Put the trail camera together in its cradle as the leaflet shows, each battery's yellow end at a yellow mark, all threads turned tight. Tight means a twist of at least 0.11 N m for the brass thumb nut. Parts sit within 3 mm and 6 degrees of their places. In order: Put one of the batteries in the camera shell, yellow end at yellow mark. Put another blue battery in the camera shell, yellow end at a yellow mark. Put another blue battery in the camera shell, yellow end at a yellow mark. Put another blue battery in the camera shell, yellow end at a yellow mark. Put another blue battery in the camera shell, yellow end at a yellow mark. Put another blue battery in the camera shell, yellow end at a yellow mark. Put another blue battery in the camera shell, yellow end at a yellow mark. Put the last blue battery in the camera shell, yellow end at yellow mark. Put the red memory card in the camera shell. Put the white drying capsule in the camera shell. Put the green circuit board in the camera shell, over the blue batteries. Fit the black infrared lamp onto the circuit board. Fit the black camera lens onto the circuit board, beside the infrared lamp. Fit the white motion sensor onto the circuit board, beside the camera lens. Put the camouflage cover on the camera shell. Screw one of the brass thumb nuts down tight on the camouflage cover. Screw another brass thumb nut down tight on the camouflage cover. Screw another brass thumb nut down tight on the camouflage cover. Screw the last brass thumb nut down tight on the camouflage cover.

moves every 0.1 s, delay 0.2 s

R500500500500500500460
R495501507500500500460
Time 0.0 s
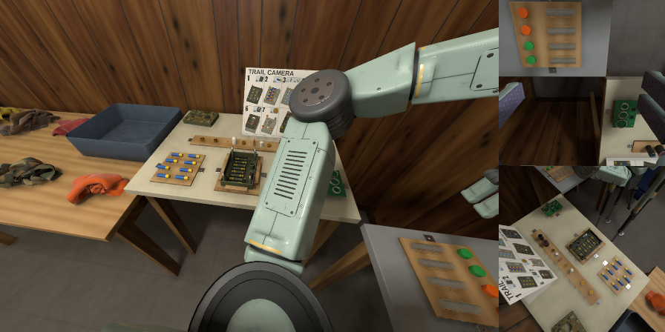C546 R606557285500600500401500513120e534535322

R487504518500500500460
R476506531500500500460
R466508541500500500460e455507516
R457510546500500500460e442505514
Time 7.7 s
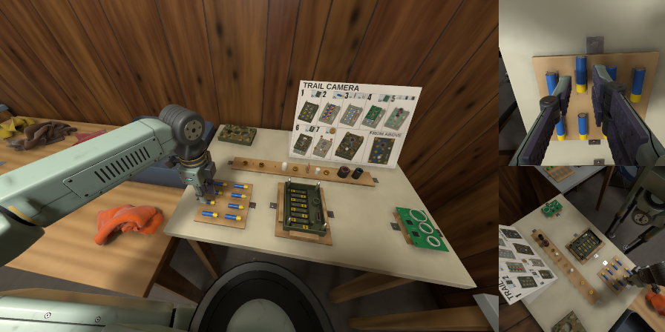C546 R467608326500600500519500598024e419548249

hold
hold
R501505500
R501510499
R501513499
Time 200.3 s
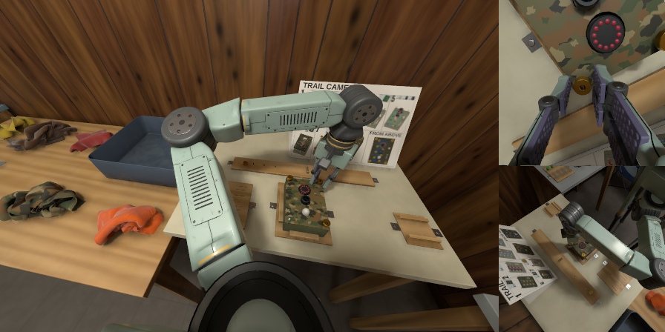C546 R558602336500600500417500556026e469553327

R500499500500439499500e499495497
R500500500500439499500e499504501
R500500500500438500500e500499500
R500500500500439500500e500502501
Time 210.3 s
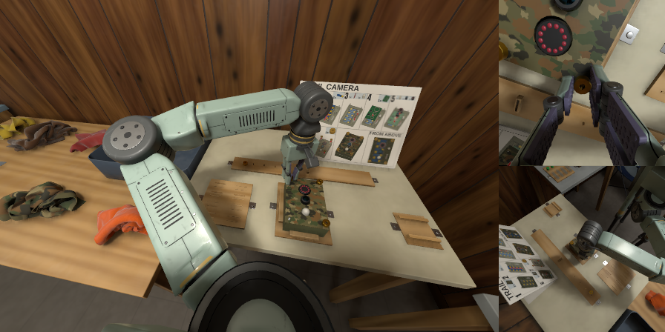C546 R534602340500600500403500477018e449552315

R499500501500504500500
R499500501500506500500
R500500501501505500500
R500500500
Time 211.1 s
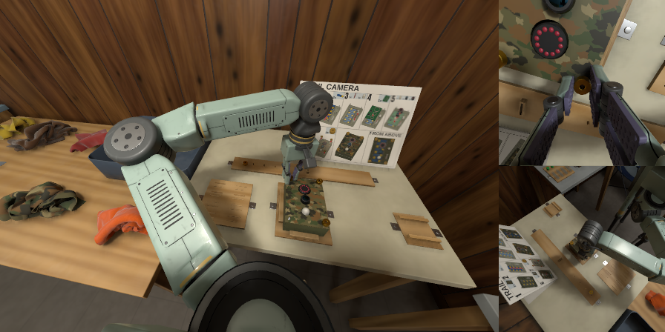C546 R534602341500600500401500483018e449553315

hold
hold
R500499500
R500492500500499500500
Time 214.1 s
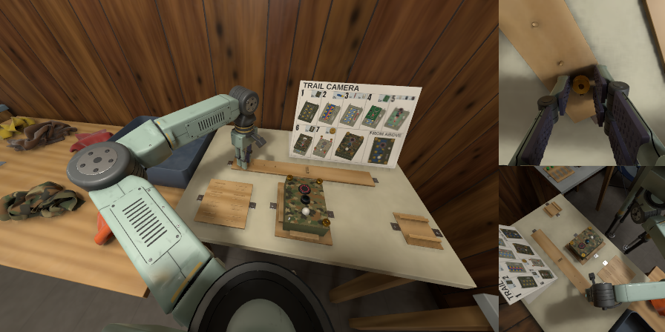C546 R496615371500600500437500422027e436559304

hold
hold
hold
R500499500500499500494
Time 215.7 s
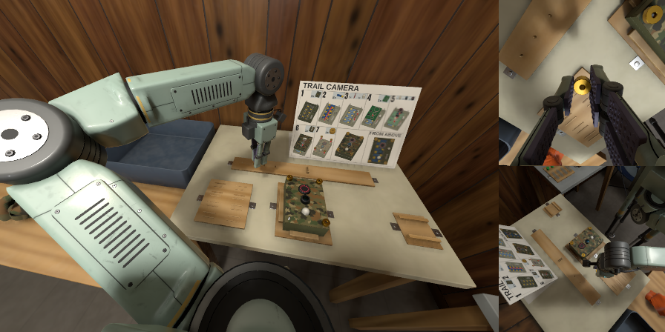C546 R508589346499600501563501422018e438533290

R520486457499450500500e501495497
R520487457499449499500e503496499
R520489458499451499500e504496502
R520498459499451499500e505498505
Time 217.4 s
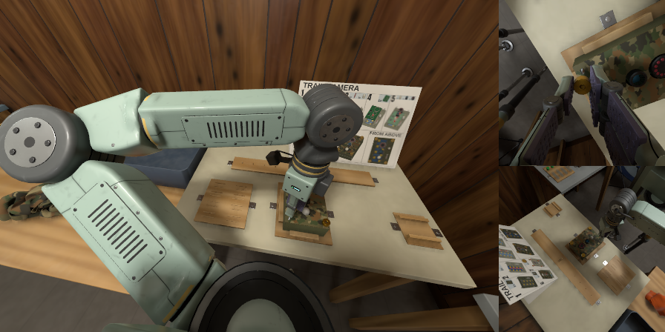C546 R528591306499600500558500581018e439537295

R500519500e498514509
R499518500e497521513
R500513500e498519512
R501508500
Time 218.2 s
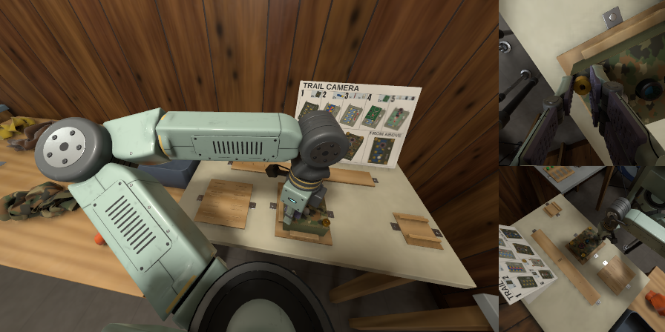C546 R529601305499600500560500580018e439545301

R500499500500561500500
R500499500500562500500e503516510
R500499500500561500500e501499500
R500499500500561500500e499499499
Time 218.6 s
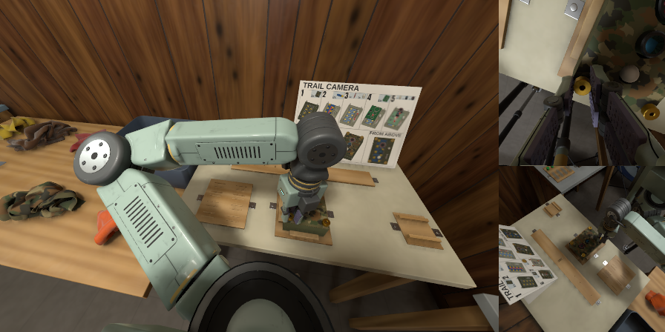C546 R529601305500600500599500515018e440557308

R500499500500561500500e501502501
R500499500500562500500e501499500
R500499500500561500500e500498499
R500499500500561500500e500498499
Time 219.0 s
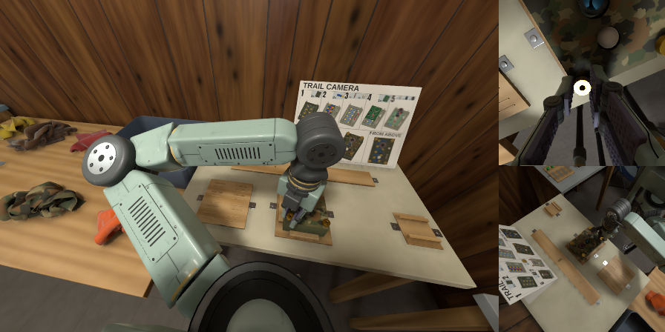C546 R529601305500600500573500432018e440558308

R500499500500561500500e501503502
R500499500500561500500e501503502
R500499500500560500500e501497499
R499499500500561500500e499494496
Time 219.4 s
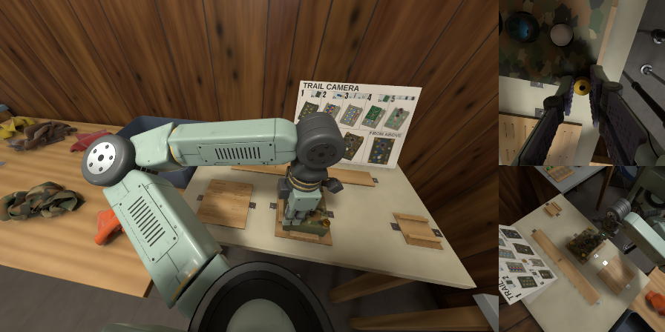C546 R529601305500600500492500400018e440558308

R499499500500561500500e500499499
R499499500500562500500e501502501
R499499500500560500500e500500500
R499499500501560500500e501498499
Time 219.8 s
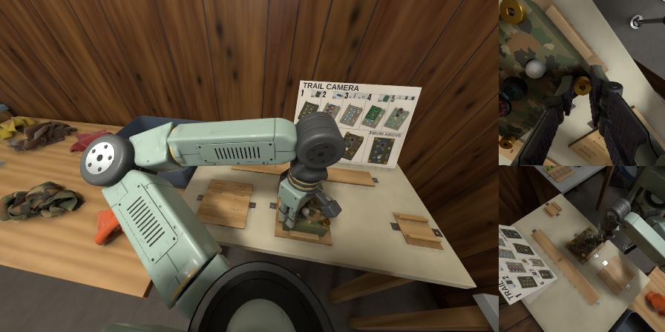C546 R529601306500600500417500444018e440558308

R499499500501561501500e499496499
R499499500500562501500e500501502
R499499500500561501500e501504503
R499499500500561500500e505516509
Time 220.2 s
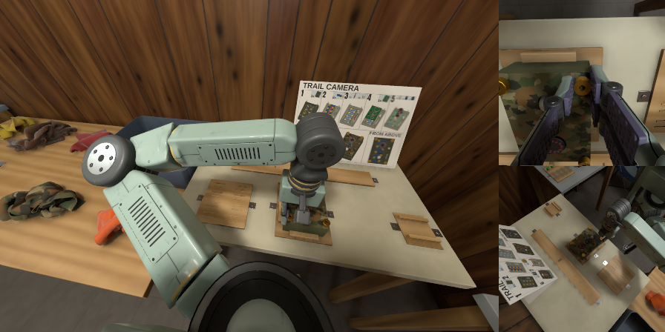C546 R529602305500600500404500529018e440558308

R499499501500558500500
R499499501500536500500
hold
hold
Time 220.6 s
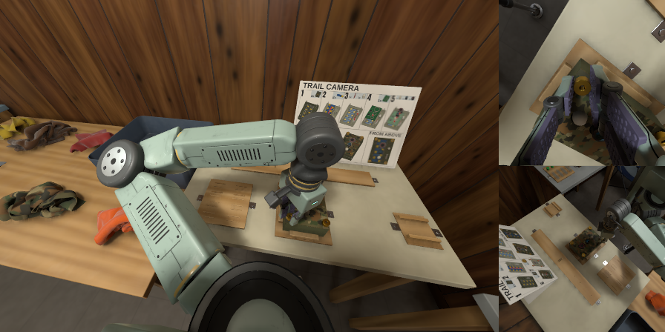C546 R529602305500600500461500592018e442565312

hold
R500500500500500500500
hold
hold
hold
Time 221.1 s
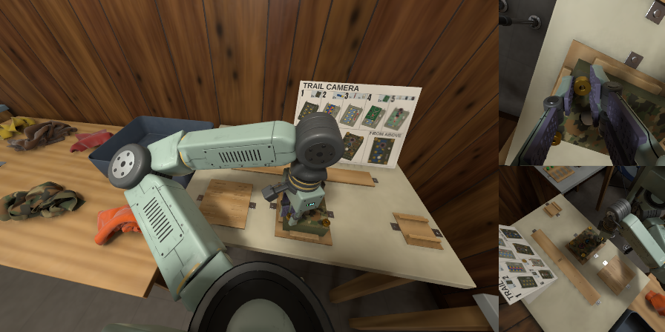C546 R529602305500600500473500596018e443567313

R499499500500475501510
R499499500500450501508e491468484
R499499500501439500500
R499499500501438500500e491460476
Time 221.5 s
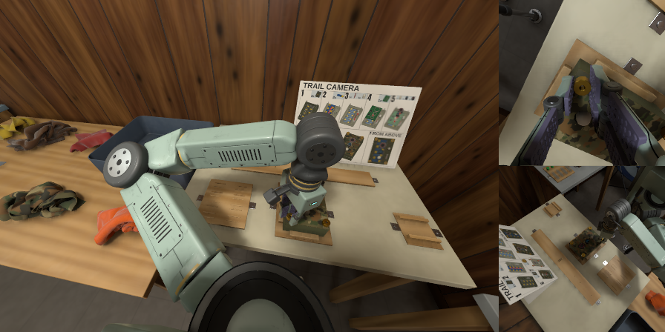C546 R529602305500600500451500587018e442565312

R499499500500438500500
R499499500500438500500
R499499500500438500500e499479486
R500500500500438500500e500494497
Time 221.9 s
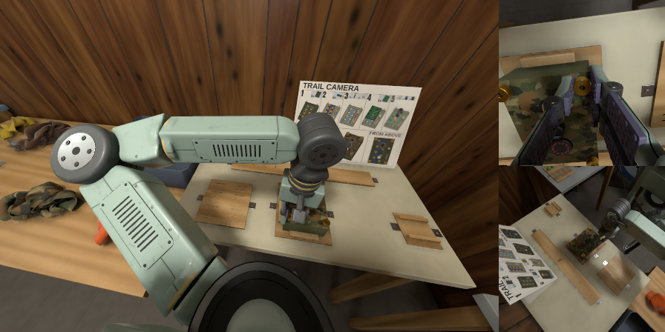C546 R529602305500600500401500517020e439549303

R500500500500439500500e500503502
R500500500500440500500e500503502
R500500500500439500500e500500500
R500500500500439500500e500497498
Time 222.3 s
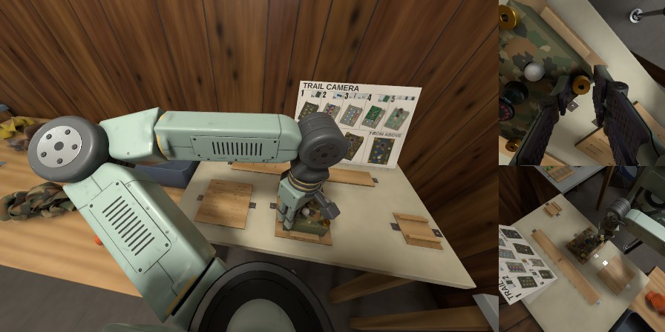C546 R529601305500600500426500433026e439544300

R500500500500439500500e499498498
R500500500500440500500e499501500
R500500500500439500500e499502501
R500500500500438500500e500503502
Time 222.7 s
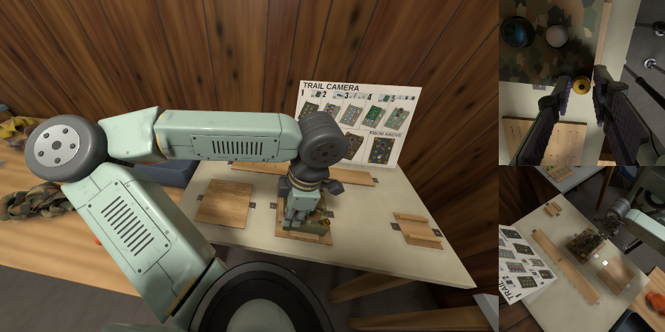C546 R529601306500600500506500400026e439543299

R500500500501440500500e500499500
R500500500501439500500e500497498
R500500500500439500500e500498499
R500500500500439500500e500501501
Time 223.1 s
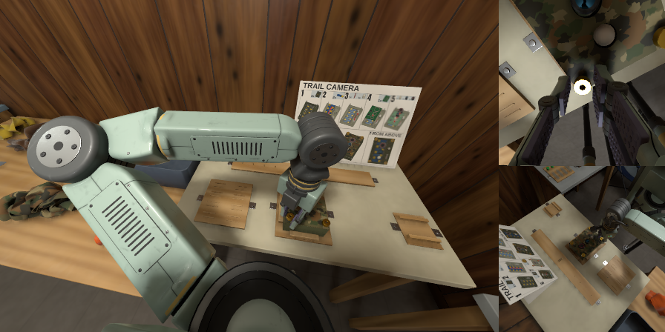C546 R529601306500600500582501443026e439544300

R500500500500439500500e500502501
R500500500500438500500e500503502
R500499500500438500500e500499499
R500500500500442500488e500494496
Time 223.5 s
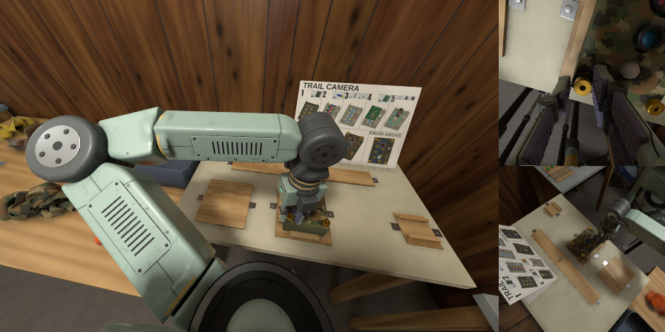C546 R528601305500600500596500528026e439543299

R500500500500465500500
R500500500500493500500
R500500500500524500500e500518512
R500500500500548500500
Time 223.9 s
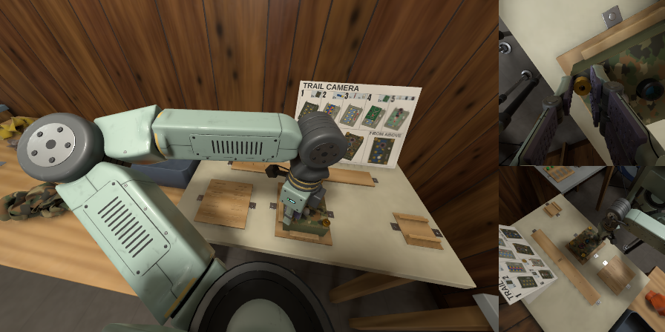C546 R529601306500600500560500580019e439542298

R500500500500559500494
R500500500500562500500
R500500500500561500500e504522513
R500500500500561500500e500506503
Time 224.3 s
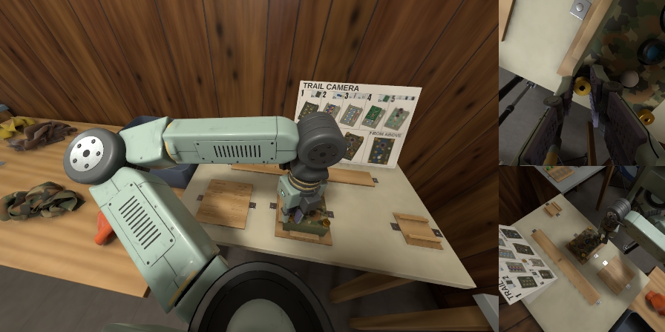C546 R529601306500600500597500524018e439552305

R500500500500562500500e499497498
R500500499500562500500e500501500
R499500499500562500500e501503501
R499500500500561500500e501501500
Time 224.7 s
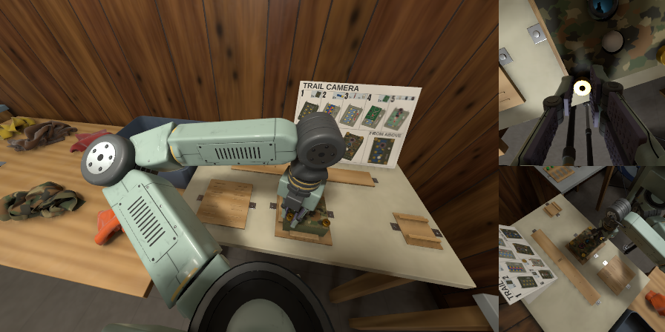C546 R529601306500600500580500440018e440557308

R499500500500561501500e500498500
R499500500500562501500e500497499
R499500500500561501500e501496499
R499500500500561500500e500501500
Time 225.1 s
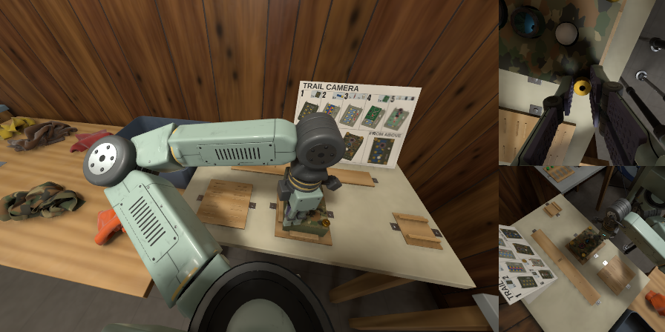C546 R529602306500600500502500400018e440558308

R499500500500562500500e500501500
R499500500500561501500e500496499
R499500501500561501500e500498500
R499500501500562500500e500501500
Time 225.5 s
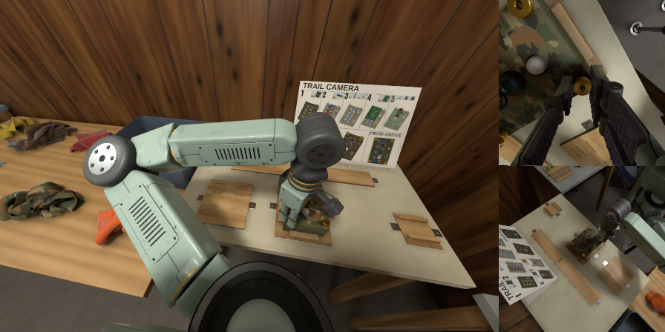C546 R529601305500600500424500435018e440558308

R499500501500562500500e500502501
R499500501501561500500e500500500
R499500501501562500500e500497498
R499500501501561500500e500500499
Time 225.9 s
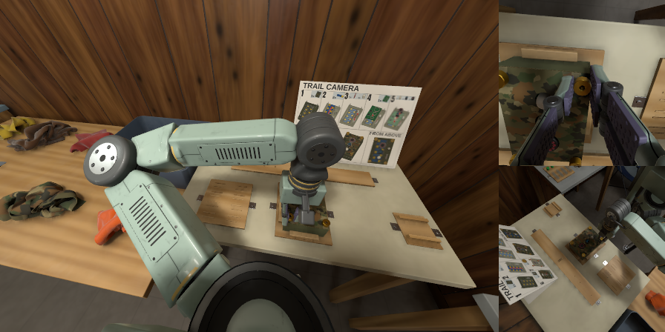C546 R529602305500600499402500520018e440558308

R499500501500562500500e502504502
R499500501500557500500
R500500501500537500500
hold
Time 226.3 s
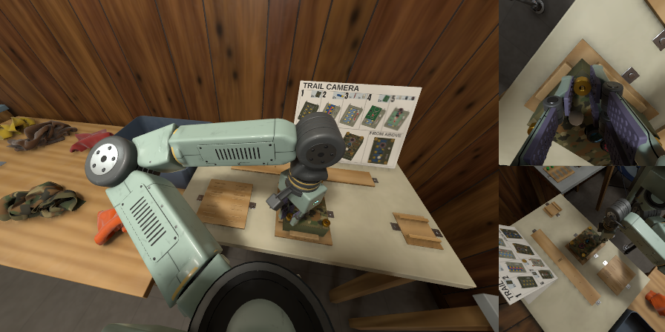C546 R529602305500600500454500589018e440559309

hold
hold
R500500500501475500510e495481490
R500500500501450500508
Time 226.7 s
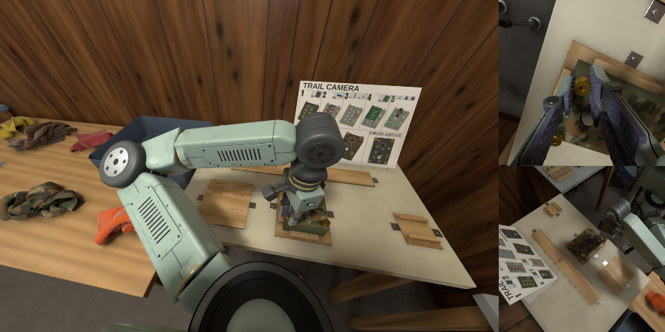C546 R529602305500600500474500597018e442564312

R500500500500439500500e492460477
R500500500499439500500
R499499500500440500500e497470480
R500499500500440500500e498480486
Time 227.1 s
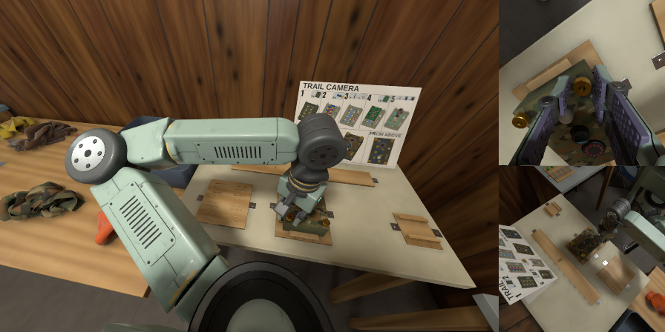C546 R529602306500600500418500558026e439552305

R500500500500440499500e499492493
R500500501500438499500e499501499
R500500500500438500500e499505502
R500500500500438500500e500504502
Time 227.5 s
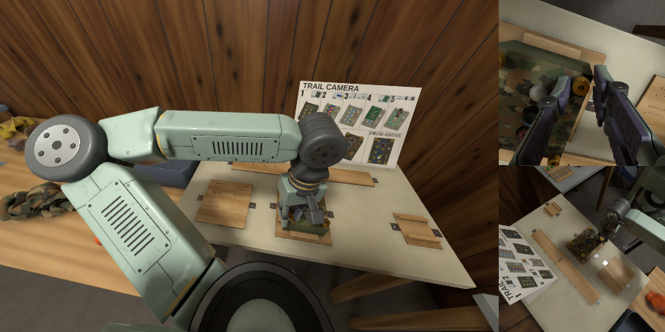C546 R529602305500600500403500474026e439543299

R500500500500440500500e500502501
R500500500500439500500e500497498
R500500500500438500500e500496497
R500500500500440500500e500500500
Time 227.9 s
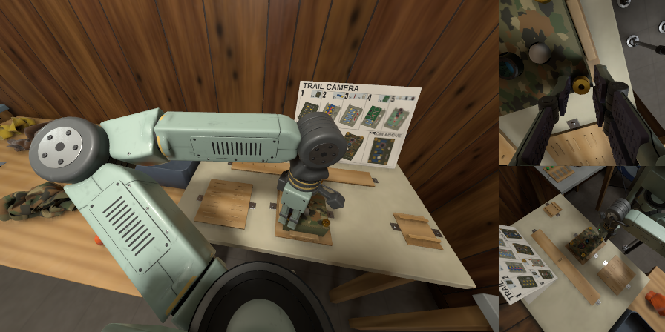C546 R529602306500600500461500408026e438544300

R500500500500440500500e500503502
R500500500500439500500e502503502
R500500500500438500500e502502501
R500500500500439500500e500497498
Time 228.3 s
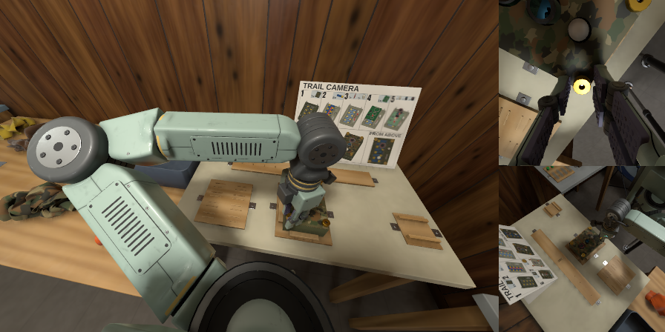C546 R529602306500600500547500412026e438544299

R500500500500438500500e500497498
R500500500500439500500e501500500
R500500500500439500500e501503502
R500500500500438500500e501502502
